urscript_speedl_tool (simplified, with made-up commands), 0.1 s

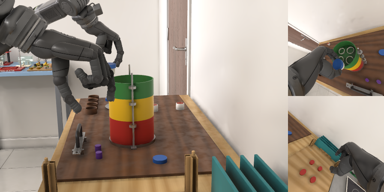R -90 155 615, 25 97 6, 93 -26 25, 28, tips 15 17 124, 15 77 126, 7 44 74, -10 40 66, -22 39 59. L -115 178 1180, -1 100 0, -79 -1 -61, 36, tips 15 -21 124, 24 -73 125, 6 -72 125, -10 -42 56, -22 -42 51. Base. Camera 456, 0 24 97, 100 2 0

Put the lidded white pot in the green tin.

right: speedl(in_tool([0.000, 0.000, 0.000, 0.00, 0.00, 0.00]), a=5)
right: rq_move(179)
right: set_thumb([0.000, 0.000, 0.000])
right: set_index([0.000, 0.000, 0.000])
right: set_middle([0.000, 0.000, 0.000])
right: set_ring([0.000, 0.000, 0.000])
right: set_little([0.000, 0.000, 0.000])
left: speedl(in_tool([-0.040, -0.139, 0.100, 0.02, 0.00, -0.06]), a=5)
left: rq_move(198)
left: set_thumb([0.000, 0.000, 0.000])
left: set_index([0.000, 0.000, 0.000])
left: set_middle([0.000, 0.000, 0.000])
left: set_ring([0.000, 0.000, 0.000])
left: set_little([0.000, 0.000, 0.000])
set_base([0.000, 0.000, 0.00])
